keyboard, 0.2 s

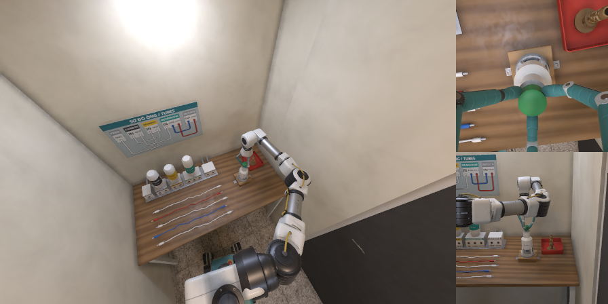R 123 982 636, -1 100 0, 97 1 -25, 29, tips 0 -21 198, 19 10 198, -18 11 199. Base. Camera 1211, 0 79 61, 100 0 0

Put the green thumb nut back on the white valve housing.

> e23 x15
